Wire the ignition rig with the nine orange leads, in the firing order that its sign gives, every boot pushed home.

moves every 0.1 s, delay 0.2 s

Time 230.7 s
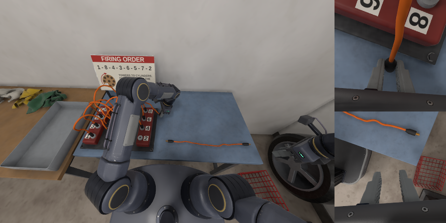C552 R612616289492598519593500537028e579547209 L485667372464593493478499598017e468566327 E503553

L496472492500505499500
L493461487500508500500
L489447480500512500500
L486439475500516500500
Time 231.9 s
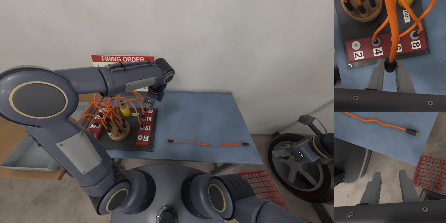C552 R612616289492598519593500537028e579547210 L473608348466593513534499594017e441533289 E503553

L465467458500529501500
L459478455500532501500
L454485453500534501500
L452489452500535501500
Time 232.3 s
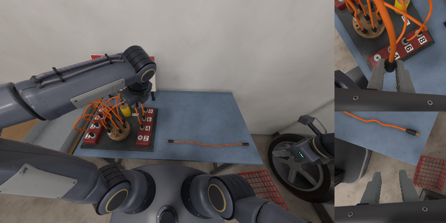C552 R612616289492598519593500537028e579547210 L461591332472593525566500575017e424532267 E503553

L452491453500535501500
L453492457500535501500
L451494470500533501500
L448498486501531501500
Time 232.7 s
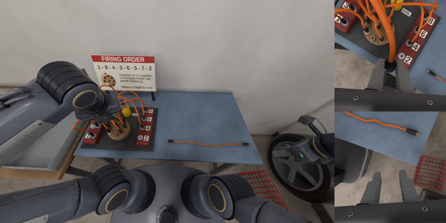C552 R612616289492598519593500537028e579547210 L442587313487592537594500534017e403545235 E503553

L444502506502528501500e471541489
L442505523503526500500e472532504
L439508535504524500500e474524515
L438509540504523500500e475520522
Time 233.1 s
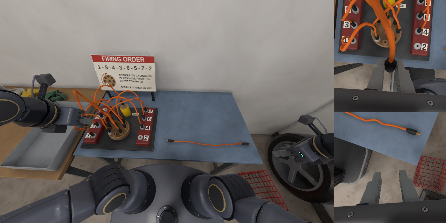C552 R612616289492598520593500537028e579547210 L421586309504591541600500491017e389565222 E503553

L438510541504523500500e475519530
L439509541504522500500e475519537
L438509541505522499500e476520544
L438510541505522499500e479519550
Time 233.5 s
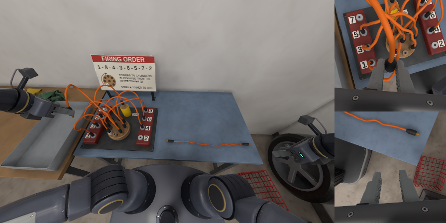C552 R612616289492598520593500537028e579547210 L396591324520589541591499458017e379575230 E503553

L441513541504522499500e483519556
L446516540504521498500e488519560
L458527539505518497500e491523556
L470537537505515495500e495528549
